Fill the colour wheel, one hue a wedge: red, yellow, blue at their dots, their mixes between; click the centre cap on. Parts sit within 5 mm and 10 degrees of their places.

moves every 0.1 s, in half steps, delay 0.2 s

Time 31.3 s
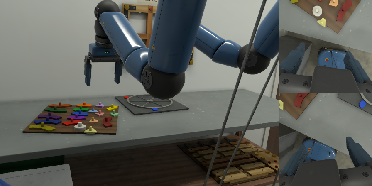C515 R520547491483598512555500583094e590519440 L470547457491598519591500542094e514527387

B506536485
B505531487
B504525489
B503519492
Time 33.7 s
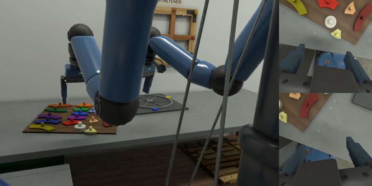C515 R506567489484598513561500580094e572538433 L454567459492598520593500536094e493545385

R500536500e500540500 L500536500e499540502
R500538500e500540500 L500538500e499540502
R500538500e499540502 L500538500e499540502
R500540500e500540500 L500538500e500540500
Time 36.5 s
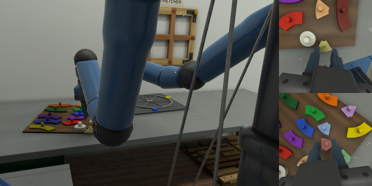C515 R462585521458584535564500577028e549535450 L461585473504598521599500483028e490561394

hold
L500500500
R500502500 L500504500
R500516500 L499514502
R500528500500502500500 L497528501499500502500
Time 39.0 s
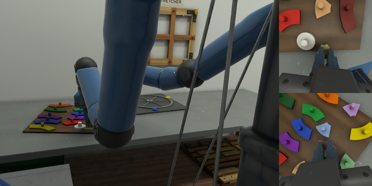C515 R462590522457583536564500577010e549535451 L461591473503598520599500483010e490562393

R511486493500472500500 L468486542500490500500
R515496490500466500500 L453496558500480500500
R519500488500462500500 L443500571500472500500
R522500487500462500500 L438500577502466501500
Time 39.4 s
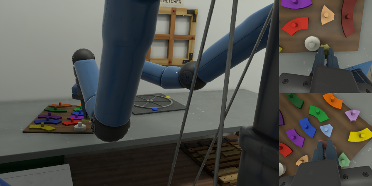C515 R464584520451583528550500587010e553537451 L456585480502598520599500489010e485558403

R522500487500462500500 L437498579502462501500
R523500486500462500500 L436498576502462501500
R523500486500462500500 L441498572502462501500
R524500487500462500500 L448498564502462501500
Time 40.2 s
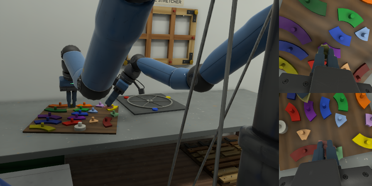C515 R473584514444583497494500600010e559538457 L432585508491598518591501542010e472538427

R505498496500486500500 L498498499502462501500
L499500497500462500500
L499500497500464500500
L498498499500464500500
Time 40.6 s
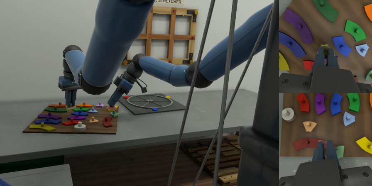C515 R475584513445583488479500598010e559536459 L431585509486598516575500566010e473537429

L498498499500462500500
L501498498500462500500
L500500496500464500500
L499500497500464500500
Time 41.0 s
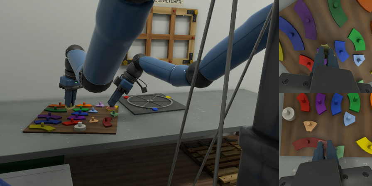C515 R475584513445583488479500598010e559536459 L430585509483598512556500583010e474536430

L499498497500462500500
L499498497500462500500
L501500498500464500500
L501500498500464500500
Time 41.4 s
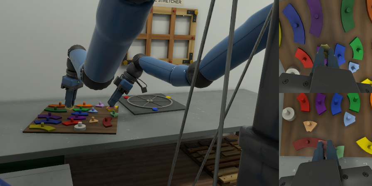C515 R475584513445583488479500598010e559536459 L430585509480598506527500596010e474534433

L499498497500462500500
L499498497500462500500
L501500498500464500500
L503498499500464500500
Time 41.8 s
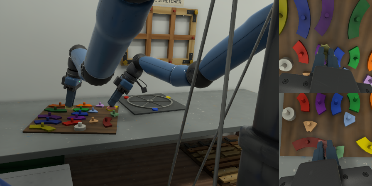C515 R475584513445583488479500598010e559536459 L430585508480598500502500600010e474531434

L509498501500462500500
R500498500 L517498503500464500500
L526500506500470500500
L533500511500476500500
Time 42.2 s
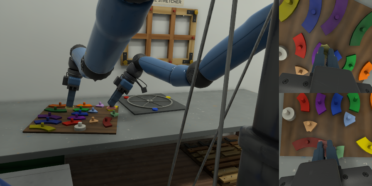C515 R475584513445583488479500598010e559536459 L432585508480598494471500596010e474526438

L531498511500486500500
L521498508
L511500504
L504500500
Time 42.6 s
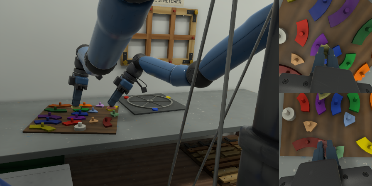C515 R475584513445583488479500598010e559536459 L438585510481598491457500590010e476524441

hold
hold
hold
hold
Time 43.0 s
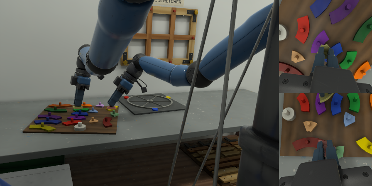C515 R475584513445583488479500598010e559536459 L439586511482598491457500590010e476525441

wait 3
B501499500
L502498501 B503496500
L502498501 B507491500
R503500502 B512487499
B516483499
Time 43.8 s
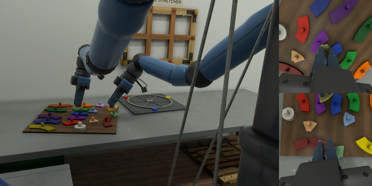C515 R475584514445583488479500598010e560536461 L439585512482598491457500590010e477524443

B518480499
B521477499
B524474499
B526472499
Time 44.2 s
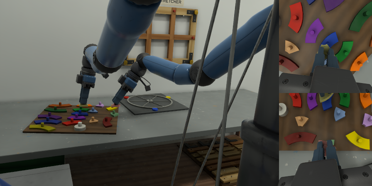C515 R480584523445583488480500598010e564536468 L444585520482598491457500590010e481524450

B527470499
B529468499
B530467499
B530467499
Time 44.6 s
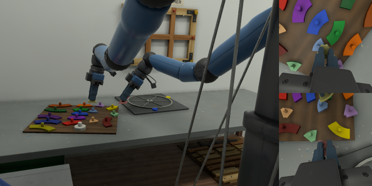C515 R489584540445583489480500598010e574536487 L453585538482598491458500591010e491524469

B530468499
B529469499
B528470499
B526471499
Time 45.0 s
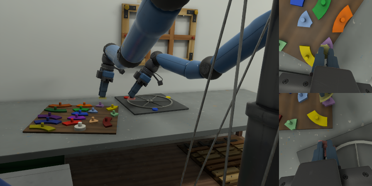C515 R499584558445583489480500598010e583536505 L462585556481598491458500591010e500524487

B524474499
B521477499
B518480499
B515483499
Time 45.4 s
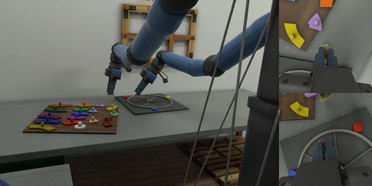C515 R507584573445583489481500598010e590536519 L470585571481598491458500591010e507524502

B511488500
B507492500
B504496500
hold
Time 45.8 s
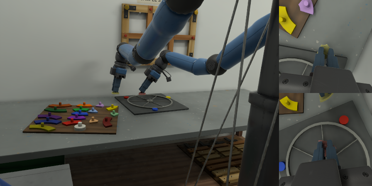C515 R511585581445583489481500598010e594536526 L475585579481598491458500591010e511524509

hold
hold
hold
hold
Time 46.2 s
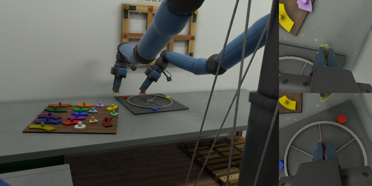C515 R511584581445583489481500598010e594536526 L475585579482598491458500591010e511524509

R502508504500500504500
R506518506499502506500
R506526506499502506500
R504530505499502506500
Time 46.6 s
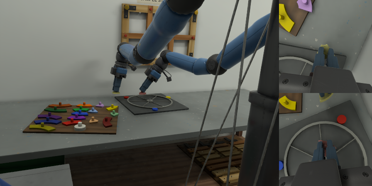C515 R511585582444582489481500598010e595536526 L475585580482598491458500591010e511524509

R501530503
R502526501
R500518500
R500512500
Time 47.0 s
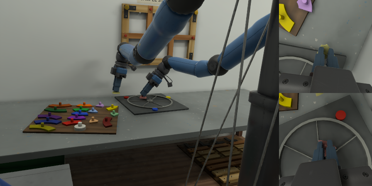C515 R512592583441580489482500598010e596536527 L475585580482598491458500591010e511524509

R501506498
R504504498
hold
R504504498500500500511
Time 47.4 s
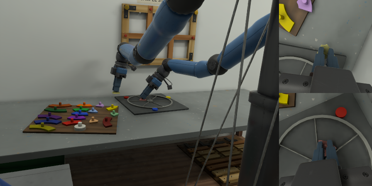C515 R512595583441580489482500598010e596536527 L475585580482598491458500591010e511524509

hold
hold
hold
R501498498
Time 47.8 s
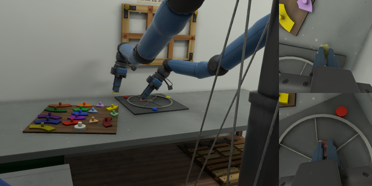C515 R513595583441580489482500598018e596537527 L475585580482598491458500591010e511524509

R501486498
R500472500
R500460500
R501458498 L503498499
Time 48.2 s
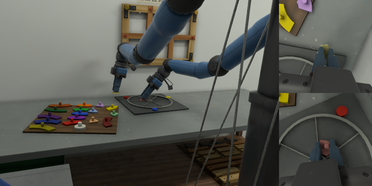C515 R513593583441580489482500598021e597538526 L475585580482598491458500591010e511524509

R508464493500504500500 L513498501
R519474488500508500507 L529500503
R535486476500514500500 L551500504
R549494464500516500500 L570498506
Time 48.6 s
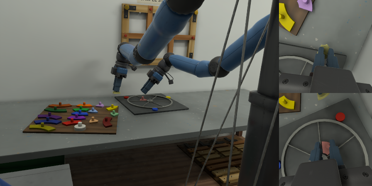C515 R514586582440580490483500599021e598539525 L476585580482598491458500591010e512525509

R558500455500518500500 L586498508
R562500453500518500500 L594498509
R566502450500516500500 L596500510
R563502451499516502500 L596500510
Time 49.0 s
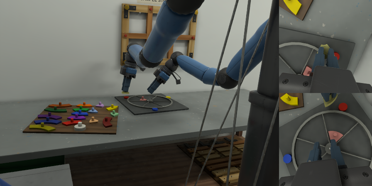C515 R525584574440580498497500600028e609553510 L493585581481598491458500591010e522529508

R558500455497518501500 L596500510
R553500461498518499500 L596500510
R538500471500514500500 L590500508
R524500482500510500500 L577500507
